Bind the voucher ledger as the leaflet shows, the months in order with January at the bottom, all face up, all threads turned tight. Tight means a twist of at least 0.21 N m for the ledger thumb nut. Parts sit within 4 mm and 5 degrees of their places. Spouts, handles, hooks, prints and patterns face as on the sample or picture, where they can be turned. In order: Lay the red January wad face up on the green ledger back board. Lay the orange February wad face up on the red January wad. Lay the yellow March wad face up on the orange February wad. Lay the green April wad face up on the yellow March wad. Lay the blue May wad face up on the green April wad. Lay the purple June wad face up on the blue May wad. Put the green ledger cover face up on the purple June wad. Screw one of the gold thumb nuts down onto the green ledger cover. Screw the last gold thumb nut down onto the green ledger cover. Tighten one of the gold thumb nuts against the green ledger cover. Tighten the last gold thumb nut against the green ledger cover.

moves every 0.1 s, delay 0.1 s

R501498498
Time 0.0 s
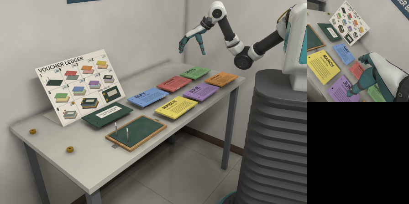C527 R547590568500600500406500535096t515488623i521606624m504606625r487607622l472604602e618601574

R501502498
R500509499e502510502
R500518499e501519503
R500524499e500525504
R500521499e499523505
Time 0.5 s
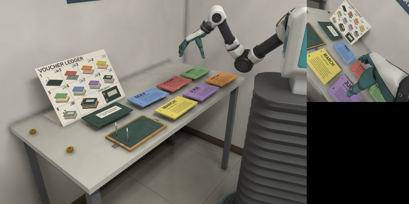C527 R547597568500600500406500535096t515488623i521606624m504606625r487607622l472604602e619608574

R500515499e496519506
R501506498e497510505
hold
R501495498
hold
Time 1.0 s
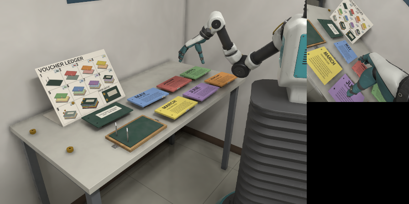C527 R547601568500600500406500535096t515488623i521606624m504606625r487607622l472604602e617613576

hold
hold
Ri500501500
Rt500495498i500506497m500503498r500501500
Rt498487494i500515492m500510494r500506497l500503498
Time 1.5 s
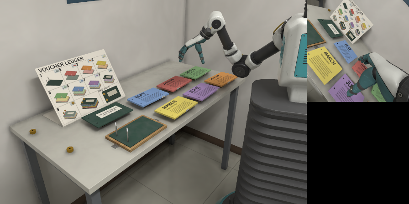C527 R547601568500600500406500535096t515487623i521606624m504607625r487607622l472604602e617613576

Rt500481488i500519488m500514491r500514491l500507495
Rt501481486i500519487m500520486r500517488l498515488
Rt500488489i500513488m500514489r500517487l498516486
Rt500495494m500510492
Rt500498497i500503496r500506494
